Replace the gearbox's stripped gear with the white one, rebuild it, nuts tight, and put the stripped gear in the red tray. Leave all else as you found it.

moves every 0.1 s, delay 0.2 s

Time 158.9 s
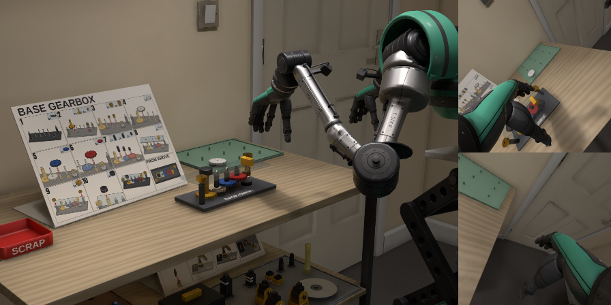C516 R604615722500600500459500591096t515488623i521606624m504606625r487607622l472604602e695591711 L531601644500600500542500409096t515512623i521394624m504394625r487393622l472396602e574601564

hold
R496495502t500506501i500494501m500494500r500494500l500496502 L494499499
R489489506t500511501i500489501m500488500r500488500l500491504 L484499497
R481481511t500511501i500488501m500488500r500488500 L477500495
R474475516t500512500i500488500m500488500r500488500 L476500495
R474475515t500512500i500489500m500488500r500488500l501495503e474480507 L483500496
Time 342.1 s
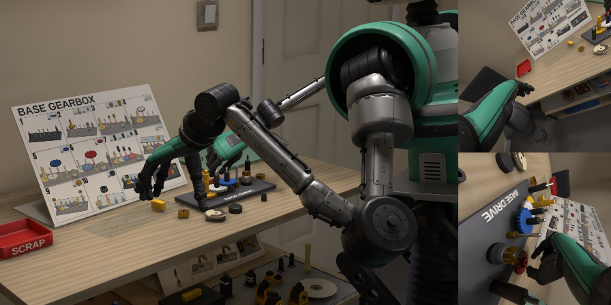C516 R492636671464581546422500438008t515529625i516561626m506543573r490540566l479539559e599557685 L475601525500600500580500440096t515512623i521394624m504394625r487393622l472396602e556600480

Rt500507500i501494500
Rt500506500i501494500
Rt500506500i501494500
Rt500503500i500497500
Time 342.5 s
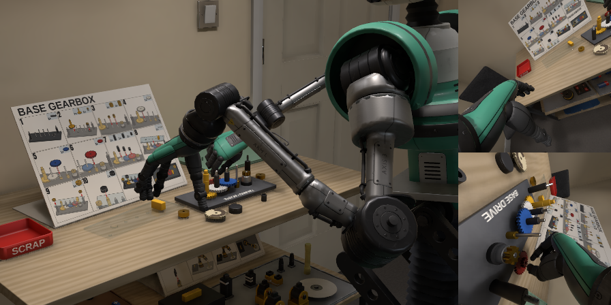C516 R492636671463581546422500438000t515537625i516554626m506543574r490541566l479539559e599557685 L475601525500600500580500440096t515512623i521394624m504394625r487393622l472396602e556600480

Rt500493502i499510502
Rt500476503i498528503
Rt500464501i498540501
Rt501463498i500537497
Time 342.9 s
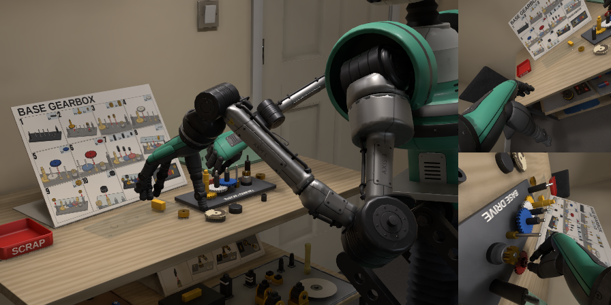C516 R492636671463581546422500438008t515530627i515563628m506543574r490541566l479539559e599557685 L475601525500600500580500440096t515512623i521394624m504394625r487393622l472396602e556600480

Rt500470495
Rt500482496i501516496
hold
hold
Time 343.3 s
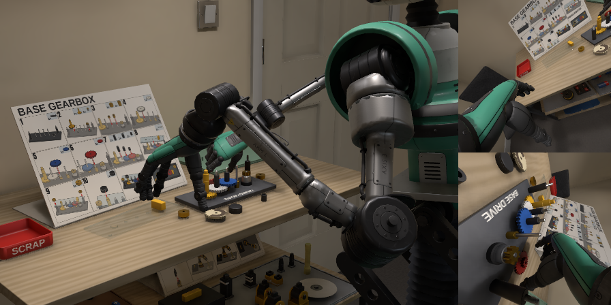C516 R492636671463581546422500438066t515491624i515601625m506543574r490541566l479539559e599557685 L475601525500600500580500440096t515512623i521394624m504394625r487393622l472396602e556600480

hold
Rt500509501i500496501
Rt500515502i499490502
Rt500515499i500489501
Rt500512493i500487497
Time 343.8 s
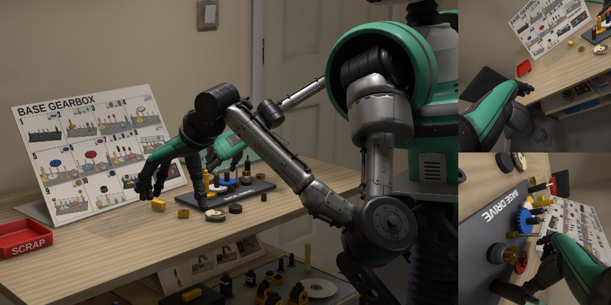C516 R492635671463581546422500438061t515496624i515601625m506543574r490541566l479539559e599557685 L475601525500600500580500440096t515512623i521394624m504394625r487393622l472396602e556600480

Rt500511487i500489492
Rt501511484i500488485
Rt501510488i501489485
Rt501511493i501489490
